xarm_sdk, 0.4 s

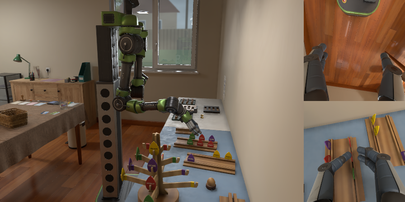R 487 -315 893, 62 -25 -74, -32 -94 5, 13, tips 0 -16 145, 12 15 146, -12 15 147. L 17 422 887, 0 0 -100, -100 0 0, 126, tips 0 75 145, 12 -74 147, -12 -74 147. Base. Camera 273 -1616 1404, -5 97 -24, 100 5 0
right.set_servo_cartesian([486.8, -315.3, 892.9, 176.3, -42.0, -16.4])
right.set_gripper_position(90)
right.move_thumb(0.0, -15.7, 145.2)
right.move_index(11.5, 14.6, 146.5)
right.move_middle(-11.5, 14.8, 146.5)
left.set_servo_cartesian([16.6, 422.2, 886.8, 179.9, 0.0, -90.0])
left.set_gripper_position(850)
left.move_thumb(0.0, 75.2, 145.4)
left.move_index(11.5, -74.1, 146.5)
left.move_middle(-11.5, -74.1, 146.5)
base.move(0.0, 0.0, 0.0)

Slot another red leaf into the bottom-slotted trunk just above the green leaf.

right.set_servo_cartesian([491.1, -306.0, 870.1, 176.8, -41.7, -15.8])
right.set_gripper_position(89)
right.move_thumb(0.0, -16.3, 144.9)
right.move_index(11.5, 14.4, 146.7)
right.move_middle(-11.5, 14.6, 146.7)
left.set_servo_cartesian([16.4, 422.2, 886.7, 179.9, 0.0, -90.0])
